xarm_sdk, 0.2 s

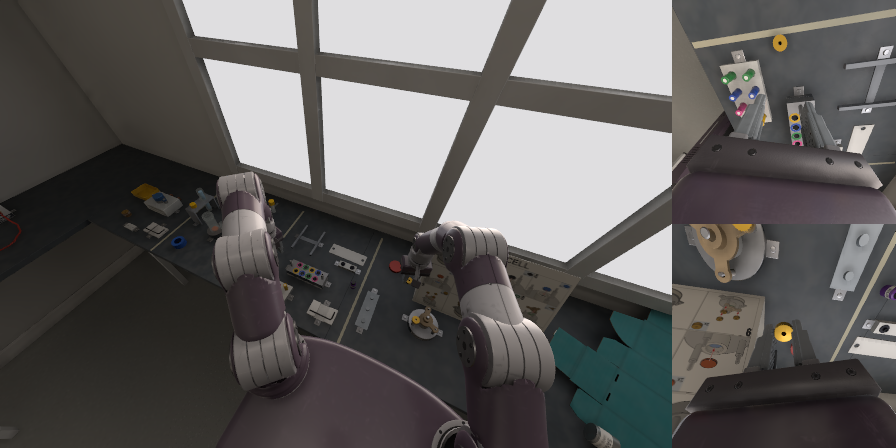R 512 -35 121, 1 -1 -100, -31 95 -1, 25. L 390 483 129, -1 -1 -100, 95 -31 -1, 50. Base. Camera 15 36 913, 60 28 -75, 42 -91 0
right.set_servo_cartesian([511.8, -34.8, 121.1, -179.2, 0.1, -161.8])
right.set_gripper_position(222)
left.set_servo_cartesian([389.7, 483.5, 128.9, -179.3, 0.6, 71.8])
left.set_gripper_position(456)
base.move(0.0, 0.0, 0.0)

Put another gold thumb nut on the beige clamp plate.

right.set_servo_cartesian([503.3, -52.2, 133.3, -179.3, -0.8, -135.3])
right.set_gripper_position(147)
left.set_servo_cartesian([389.6, 483.6, 128.9, -179.3, 0.6, 71.8])
